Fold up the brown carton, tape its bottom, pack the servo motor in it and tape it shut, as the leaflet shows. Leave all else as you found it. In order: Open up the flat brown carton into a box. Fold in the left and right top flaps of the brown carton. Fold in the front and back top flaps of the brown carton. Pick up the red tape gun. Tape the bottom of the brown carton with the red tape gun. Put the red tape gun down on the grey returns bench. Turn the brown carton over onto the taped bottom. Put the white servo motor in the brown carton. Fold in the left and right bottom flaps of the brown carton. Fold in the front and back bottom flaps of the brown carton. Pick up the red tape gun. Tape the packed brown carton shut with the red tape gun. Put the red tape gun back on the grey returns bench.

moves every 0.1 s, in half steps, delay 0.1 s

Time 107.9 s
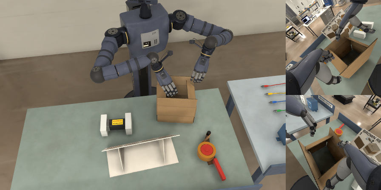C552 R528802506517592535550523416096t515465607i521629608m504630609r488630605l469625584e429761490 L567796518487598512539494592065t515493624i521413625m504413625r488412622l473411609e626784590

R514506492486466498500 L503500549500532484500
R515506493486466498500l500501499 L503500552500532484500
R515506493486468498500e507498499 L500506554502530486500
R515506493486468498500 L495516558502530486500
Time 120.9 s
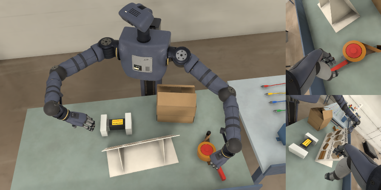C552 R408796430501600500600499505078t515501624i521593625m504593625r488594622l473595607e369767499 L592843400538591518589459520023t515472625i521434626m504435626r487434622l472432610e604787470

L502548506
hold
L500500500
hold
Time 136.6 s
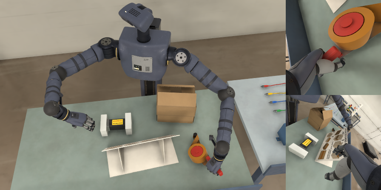C552 R408796430501600500600499505078t515501624i521593625m504593625r488594622l473595607e369767499 L592869397549587501580454538000t554444609i520467576m505468575r491472572l482470577e607795477

Lt486474483l501500496
Lt487476483
Lt487477481
hold
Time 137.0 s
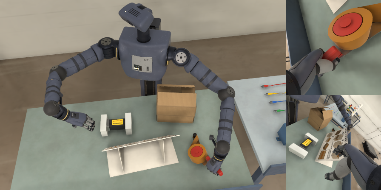C552 R408796431501600500600499505078t515501624i521593625m504593625r488594622l473595607e369767499 L592869397549587501581455538000t543430603i520466576m505468574r491472571l481470577e607795477

L499492498t498487485
L499452498t498484485m500498497r500499497
L497410500496500498500t496483484i500500497r500499496l502500496e525458508
L490386503498502501500t495484486e523452507
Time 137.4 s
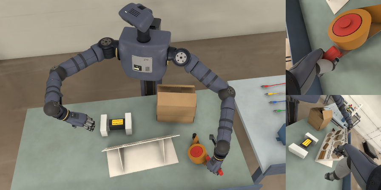C552 R408796430501600500600499505078t515501624i521593625m504593625r488594622l473595607e369767499 L592862396550587500580454539000t541428600i519466576m505467574r491472571l481470577e609791478

L479386506500504503500
L472388507499506506500l501500496
L469392507499506506500
L469392507501506504500
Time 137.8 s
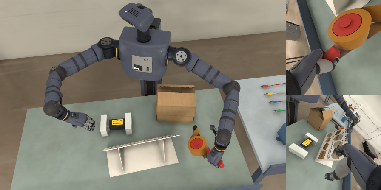C552 R408796430501600500600499505078t515501624i521593625m504593625r488594622l473595607e369767499 L588840398549587496582456537000t540428600i519466576m505467574r491471570l480470577e612785479

L467392506501508504500
L463394509499508506500
L459396510499510506500
L448402511499512506500
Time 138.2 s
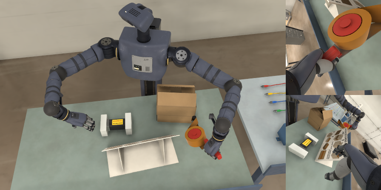C552 R408796430501600500600499505078t515501624i521593625m504593625r488594622l473595607e369767499 L580814399547588491585458533000t540428600i519466576m505467574r491471570l480469577e612779476

L436410513496514508500
L424426517493516508500e484488477
L412440522492520509500e484490477
L403460527490522510500
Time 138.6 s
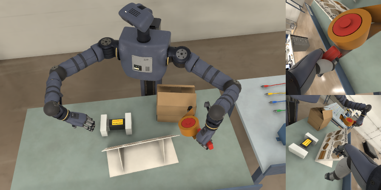C552 R408796430501600500600499505078t515501624i521593625m504593625r488594622l473595607e369766499 L567798401542589482589463526000t540428600i519466576m505467574r491471570l480469577e609777472

L399474527490522510500
L399480527488522510500
L397482529486524511500
L397480532487522513500
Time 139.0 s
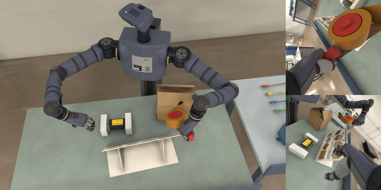C552 R408796430501600500600499505078t515501624i521593625m504593625r488594622l473595607e369767499 L542791407531588463595471512000t540428600i519466576m505467574r491471570l480469577e603778466

L398478533487522513500
L401478533487522513500
L401480533487522513500
L401478533486522514500
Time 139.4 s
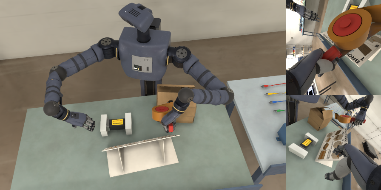C552 R408796430501600500600499505078t515501624i521593625m504593625r488594622l473595607e369767499 L522787413519585450598478500000t540428600i519466576m505467574r491471570l480469577e597780461

L401476536486520514500
L402476538486520514500
L403476539486520514500
L405476541485520517500
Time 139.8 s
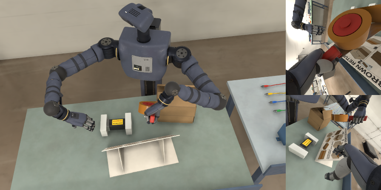C552 R408796430501600500600499505078t515501624i521593625m504593625r488594622l473595607e369767499 L496782421500577436598487485000t540428600i519466576m505467574r491471570l480469577e583783452

L406476542485520517500
L407476541484520515500
L407476544484520518500
L407476544484520518500
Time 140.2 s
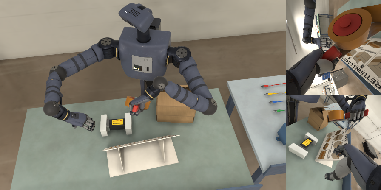C552 R408796430501600500600499505078t515501624i521593625m504593625r488594622l473595607e369767499 L477777428484568428596495473000t540428600i519466576m505467574r491471570l480469577e573784447

L408474546484520518500
L410474547485520520500
L409476550485520520500
L411476549484520521500
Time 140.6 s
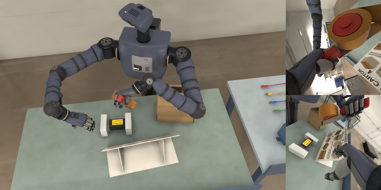C552 R408796430501600500600499505078t515501624i521593625m504593625r488594622l473595607e369767499 L455771438464553423591503459000t540428600i519466576m505467574r491471570l480469577e558786444

L411476549484520521500
L412478550485520523500
L412478550485520523500
L413476552486520524500
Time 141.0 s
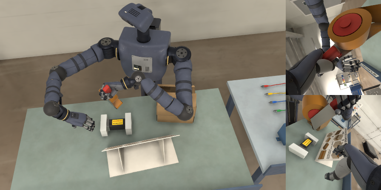C552 R408796430501600500600499505078t515501624i521593625m504593625r488594622l473595607e369767499 L434766449446535424583510445000t540428600i519466576m505467574r491471570l480469577e542790444

L419478550486520524500
L450488530491512515500
hold
hold
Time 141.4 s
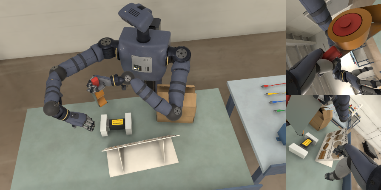C552 R408796430502600500600498505078t515501624i521593625m504593625r488594622l473595607e369767499 L417761459432517428574515434000t540428600i519466576m505467574r491471570l480469577e529794447

hold
L503498500
L500498503504502499500
B499500502
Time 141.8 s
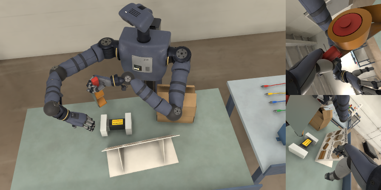C552 R408796430502600500600498505078t515501624i521593625m504593625r488594622l473595607e369767499 L418761458432517429573515434000t540428600i519466576m505467574r491471570l480469577e529794447

L502498499 B496500509
B491500520
B487500529
R507496502 L508496504503498500500 B483500536
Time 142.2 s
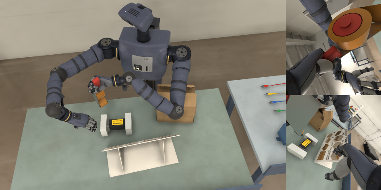C552 R413796429502600500600498509078t515501624i521593625m504593625r488594622l473595607e371767497 L421761457434518427575515436000t540428600i519466576m505467574r491471570l480469577e534794451

B478499544
B475499551
R503498503 B472499556
B470499562
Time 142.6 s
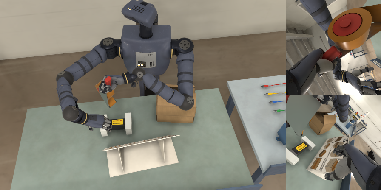C552 R434796427502600500597498524078t515501624i521593625m504593625r488594622l473595607e383767488 L438761456447518417585516449000t540428600i519466576m505467574r491471570l480469577e550795467

R503498503 B468499569
L501498502 B467498573
B466498575
B466498574
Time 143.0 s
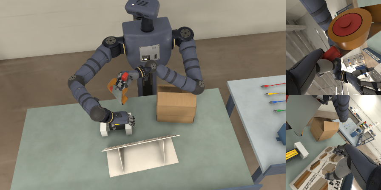C552 R464796432501600501590498544078t515501624i521593625m504593625r488594622l473595607e401767479 L462761461466518408594516468000t540428600i519466576m505467574r491471570l480469577e569795495

L500498503 B467498573
R498500501 B468498572
B470498568
L498498501503500500500 B473499562
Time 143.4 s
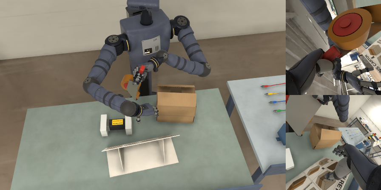C552 R495796443501600501577499564078t515501624i521593625m504593625r488594622l473595607e422767475 L486761471488518402598516491000t540428600i519466576m505467574r491471570l480469577e582795529

B476499554
R496500498 B479499548
B482499540
B486499531
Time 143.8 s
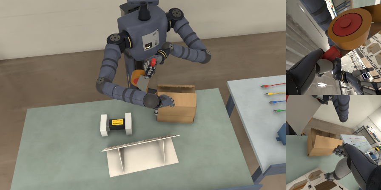C552 R517796458501600501563499578078t515501624i521593625m504593625r488594622l473595607e441767475 L503761483507518402598515510000t540428600i519466576m505467574r491471570l480469577e586794561

B491500521
R499500498 L499500498 B496500511
R500502497 L500500497 B506498487
B511496475
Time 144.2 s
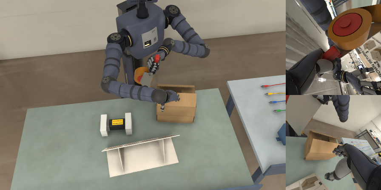C552 R522795463501600501559499580078t515501624i521593625m504593625r488594622l473595607e444767476 L507761488512518402598515514000t540428600i519466576m505467574r491471570l480469577e586794566

B507497488
R499502498
hold
hold
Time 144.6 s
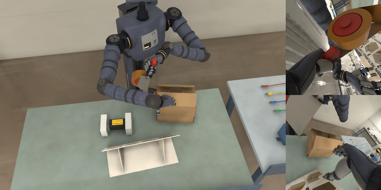C552 R517796457501600502563498578078t515501624i521593625m504593625r488594622l473595607e440767475 L503761482508518402598515511000t540428600i519466576m505467574r491471570l480469577e586794560

hold
hold
hold
hold
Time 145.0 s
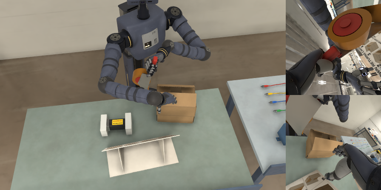C552 R517796458501600501563498578078t515501624i521593625m504593625r488594622l473595607e440767475 L503761484507518402598515510000t540428600i519466576m505467574r491471570l480469577e586794560

hold
hold
B500500500
hold
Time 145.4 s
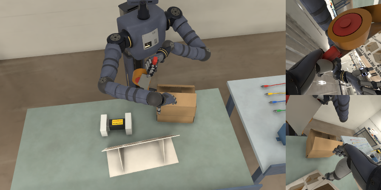C552 R517796458501600501563499578078t515501624i521593625m504593625r488594622l473595607e439767475 L503761484507518402598515510000t540428600i519466576m505467574r491471570l480469577e586794559

hold
hold
hold
B500500500
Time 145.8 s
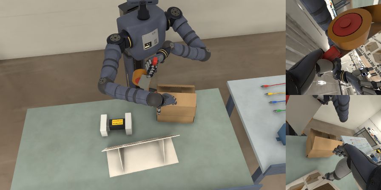C552 R517796458501600501563498578078t515501624i521593625m504593625r488594622l473595607e440767475 L503761483507518402598515510000t540428600i519466576m505467574r491471570l480469577e586794559

hold
hold
R488500510 L504524517497496500500
R482500525 L505550535492492496500
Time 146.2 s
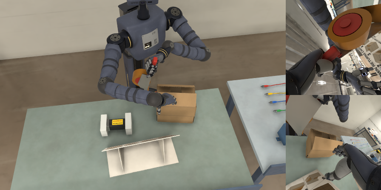C552 R517796458501600501563498578078t515501624i521593625m504593625r488594622l473595607e440767475 L503761483507518402598515510000t540428600i519466576m505467574r491471570l480469577e586794559

R512504547502488499500 L498566535488494494500
R549510564502472499500 L490570526488498494500
R569514570500466500500 L496546514495500497500
R573516572500464500500e570502498 L501514504
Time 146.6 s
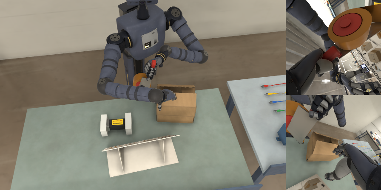C552 R520797467502600502555498584078t515501624i521593625m504593625r488594622l473595607e441769475 L502774490512508401599512513000t540428600i519466576m505467574r491471570l480469577e585809567

R569514573500464500500
R565512574500466500500
R565512574500466500500
R562512568500468500500
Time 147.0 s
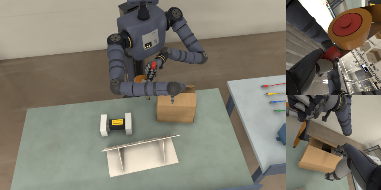C552 R536800483501600502530498595078t515501624i521593625m504593625r488594622l473595607e458770475 L502776490512508401599511512000t540428600i519466576m505467574r491471570l480469577e585810568

R538508541500480500500e544498510
R511502514
hold
hold
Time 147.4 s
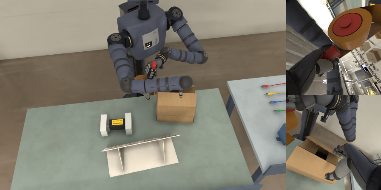C552 R544802493500600502515498599078t515501624i521593625m504593625r488594622l473595607e469770477 L503776490512508401599511512000t540428600i519466576m505467574r491471570l480469577e585810568

hold
R503500500
L504498502
hold
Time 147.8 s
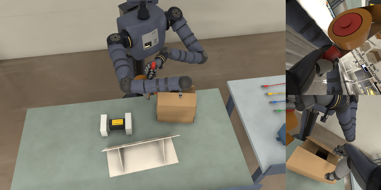C552 R544802492500600502515498599078t515501624i521593625m504593625r488594622l473595607e469770477 L503776490512508401599511512000t540428600i519466576m505467574r491471570l480469577e585810568

hold
hold
L501498502
hold
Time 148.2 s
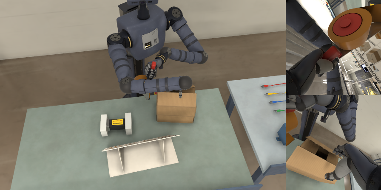C552 R544802492500600502515498599078t515501624i521593625m504593625r488594622l473595607e469770477 L503776490512508401599511512000t540428600i519466576m505467574r491471570l480469577e585810569

R507508518 L501512502500502497500
R520526543 L501540504501502489500
R522548549 L504544505503502487500
R514568530500502500500 L503520503502502493500
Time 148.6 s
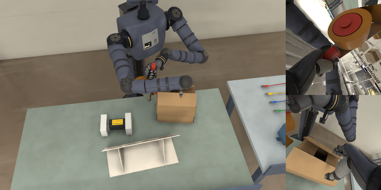C552 R547806498500600502515498599078t515501624i521593625m504593625r488594622l473595607e471773478 L503782491511507401599505511000t540428600i519466576m505467574r491471570l480469577e587811571

R504560512
R498528501
hold
hold
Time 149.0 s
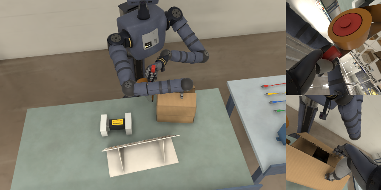C552 R548816500500600502516498599079t515500624i521594625m504594625r488594622l473595607e470778478 L503783490510507401599503511000t540428600i519466576m505467574r491471570l480469577e588810571

hold
hold
Rt501501500
L497500500
L497500500
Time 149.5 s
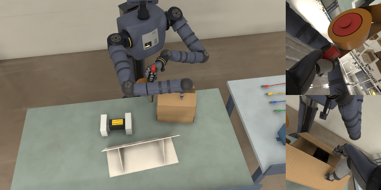C552 R548816500500600502516498599079t515500624i521594625m504594625r488594622l473595607e470778478 L503783491510507401599503511000t540428600i519466576m505467574r491471570l480469577e588810571

hold
Rm500499501
hold
R500502503t501502500i500495500r500496500l500493503 L498500501
R500512503t500501500i500494500r500495500e499496498 L498508501502500496500
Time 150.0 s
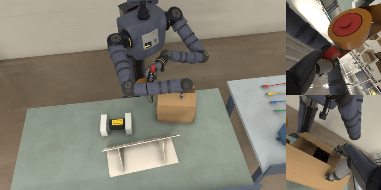C552 R548816500500600502516498599079t515500624i521594625m504594626r488594622l473595607e470778478 L503784490510507401599503511000t540428600i519466576m505467574r491471570l480469577e587810571

R500522500i500494500m500500499r500495500e497502500 L498514501501500492500
R500526500t500510501i500497501m500498500r500496500l500499500 L498510501501500494500
R500528500i500499501 L500502500502500499500
R500530500t500510500i500498500m500497500r500496500l500499500
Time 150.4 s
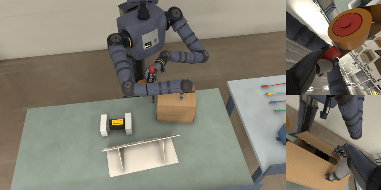C552 R548819501500600502516498599073t515502624i521587625m504593625r488589622l473588610e470778478 L502786491511506401599498511000t540428600i519466576m505467574r491471570l480469577e588810571

R500530500t500507500i500497500m500497500r499498500l499501499 L500498500
R500532500t500508500i500495500m500496500
R500534500t500510500i500494500m500495500
R500526500t500511500i500493500m500495500
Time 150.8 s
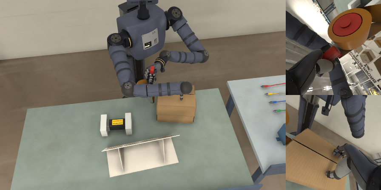C552 R548823501501600502516498599063t515509625i521585626m504589625r487586622l473584611e470781479 L502786491511506401599498511000t540428600i519466576m505467574r491471570l480469577e588810571

Rt501513499m500495500
Rt501514499i500494500m500496500
Rt501511499m500496500
Rt500506500i500498500m500499500
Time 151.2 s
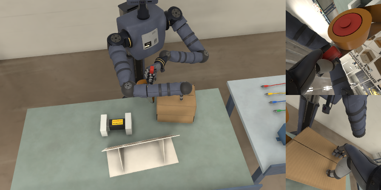C552 R548824501501600501516499599053t515515624i521582626m504583625r487586622l473584611e470781479 L502786491511506401599498511000t540428600i519466576m505467574r491471570l480469577e588810571

Rt500501500i500499500
Rt500499500i500500499m500502500
Rt500498500i500501500 L503498497
R500518500t500498500i500502500
Rt500497500m500502500 L503500497
Ri500503500
